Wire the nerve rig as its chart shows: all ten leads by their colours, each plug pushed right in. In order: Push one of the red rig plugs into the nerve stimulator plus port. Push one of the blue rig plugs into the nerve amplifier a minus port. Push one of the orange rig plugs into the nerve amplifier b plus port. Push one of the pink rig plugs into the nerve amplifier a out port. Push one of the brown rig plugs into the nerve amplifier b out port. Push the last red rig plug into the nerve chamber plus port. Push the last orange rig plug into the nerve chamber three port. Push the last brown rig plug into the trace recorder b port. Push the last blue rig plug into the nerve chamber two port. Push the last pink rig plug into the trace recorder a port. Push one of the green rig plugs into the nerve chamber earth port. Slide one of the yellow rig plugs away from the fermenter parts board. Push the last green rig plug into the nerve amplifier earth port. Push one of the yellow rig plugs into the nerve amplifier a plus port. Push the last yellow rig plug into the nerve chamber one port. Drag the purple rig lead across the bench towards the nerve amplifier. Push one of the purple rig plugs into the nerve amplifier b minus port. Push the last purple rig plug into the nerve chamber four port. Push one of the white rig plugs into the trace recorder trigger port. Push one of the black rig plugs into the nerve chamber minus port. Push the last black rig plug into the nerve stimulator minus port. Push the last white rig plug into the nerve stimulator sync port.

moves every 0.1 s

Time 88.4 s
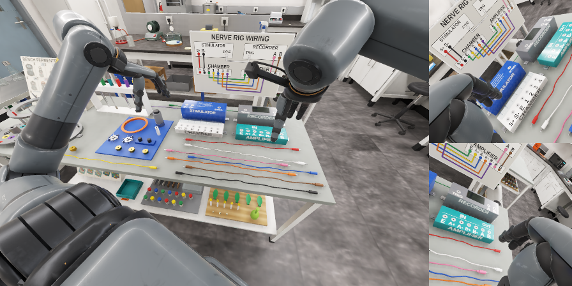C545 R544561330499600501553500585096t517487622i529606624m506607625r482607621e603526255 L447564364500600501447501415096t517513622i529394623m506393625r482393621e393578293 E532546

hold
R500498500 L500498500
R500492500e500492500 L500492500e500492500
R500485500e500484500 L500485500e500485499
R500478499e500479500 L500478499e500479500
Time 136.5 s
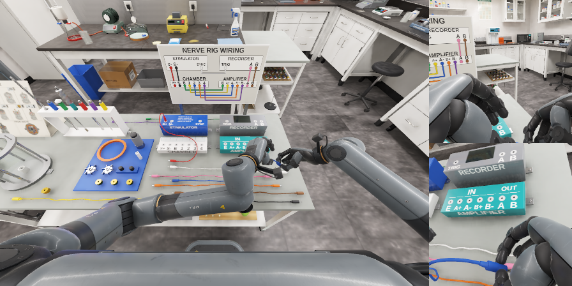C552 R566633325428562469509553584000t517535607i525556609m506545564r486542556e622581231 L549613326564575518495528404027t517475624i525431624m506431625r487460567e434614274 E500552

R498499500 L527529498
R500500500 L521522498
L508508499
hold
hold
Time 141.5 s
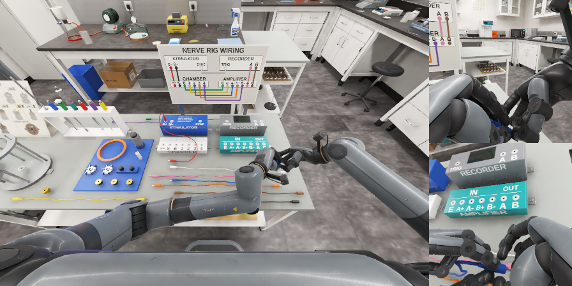C552 R565633325426559468507554584011t517526607i525564609m506544574r487540566e621581232 L561628326567573511492523403000t516460623i524444624m506443625r486457556e442616273 E500552

R515487507t502500500 Lt504477489i499512495m500514493
R519485508t500502500 L500500500t503481493i499509497m500511495
R517486508t500504500
R510492504t499503500 Lt503481492
R503497501 Lt503480492i499510496m500512494
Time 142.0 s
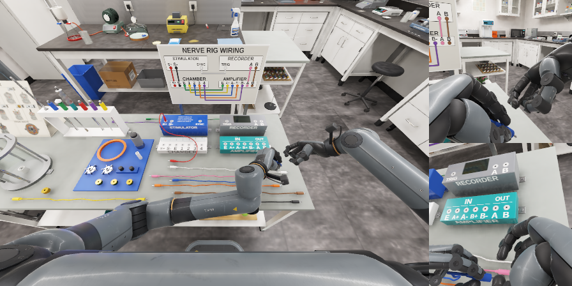C552 R573626329426560468507554584010t518527608i525564609m506544575r487541566e622579233 L561628326567573511492523403001t516461623i524444625m506443625r486457556e442616272 E500552

R500499500
hold
R500500500500500499500
R500502501501500496500
R499503502503500492500 L499500502500501500500
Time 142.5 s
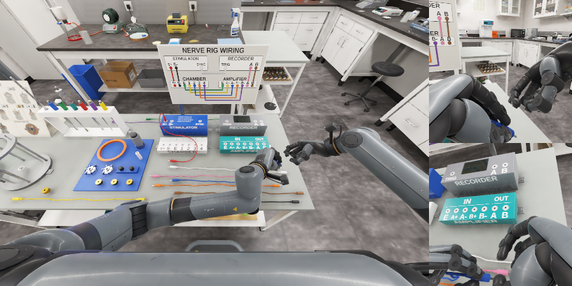C552 R573626329427560468508554584009t517528608i525564609m506544575r487541566e623578233 L561628326567573511492523403001t517461623i524444624m506443625r486457556e442616273 E500552

R498504504505500488500 L494499508500501503500
R498505505506501485500 L489499515501502508500
R497505505507501484500 L483499524502503512500
R498505504508500484500 L479499531503504515500e489479530
R498506505508500484500 L478499533503504517500e490476532
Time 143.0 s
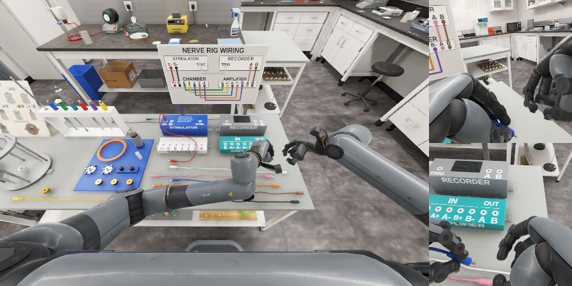C552 R573629332444580476521541589009t517528607i525564609m506544575r487541566e624575234 L555628334558581511485523404001t517461623i524444624m506443625r486457556e438610282 E500552

R497506505507500484500 L478499534503504517500e492475529
R497506504507500484500 L478499534502504517500
R498507504507501484500 L477499534502504517500
R497507504507501484500 L478499533503504517500
R497506505507500484500 L478499533503504517500
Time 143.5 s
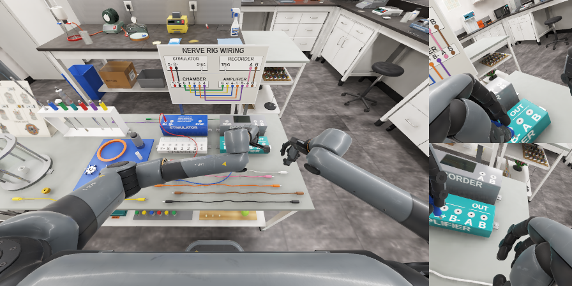C552 R573634335474596489532519593009t517528607i525564609m506544575r487541566e623577238 L541628354528595512469520407001t517461623i524444624m506443625r486457556e435597295 E500552

R497507505507500484500 L478500533503504517500e499475520
R498507504507500484500 L479505532503504516500e500477517
R498505503506500487500 L483518526502504513500
R499503502504500491500 L487529519502503510500
R499502501 L493530509t503479491i499511496m500513494
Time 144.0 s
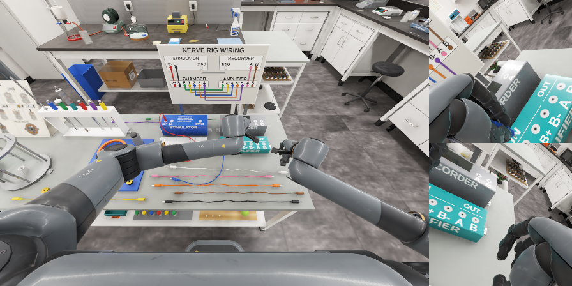C552 R573637337499600500534501594009t517528607i525564609m506544575r487541566e621583241 L531635369503599515458515410001t517461623i524444624m506443625r486457556e436588302 E500552

L498524503
L500514499t503480492i499510496m500512495
L500504499
Lm500512494
hold
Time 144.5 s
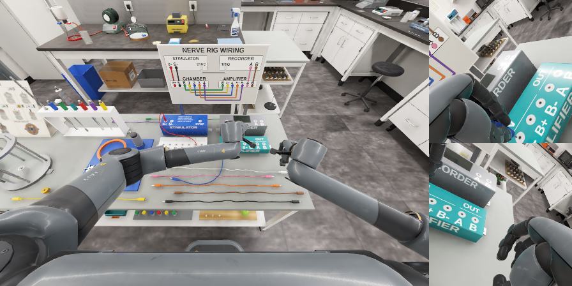C552 R573637337500600500534500594009t517528607i525564609m506544575r487541566e621583242 L530642370502599515458515411001t517461623i524444624m506444625r486457556e437591300 E500552

L500500500
L501502501
L502503501
L501504501
L500505501
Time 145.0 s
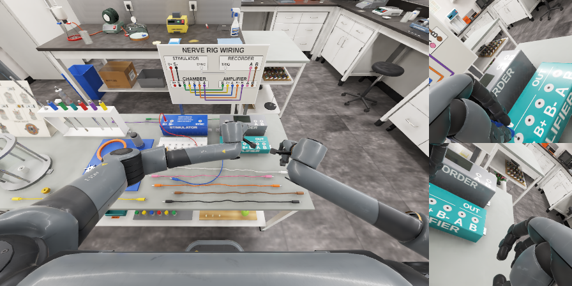C552 R573637337500600500534500594009t517528607i525564609m506544575r487541566e621583242 L530643370502599515458515411001t517461623i524444624m506444625r486457556e438591300 E500552

L500506501
L500505501
L500505500
L499505499
L499504499
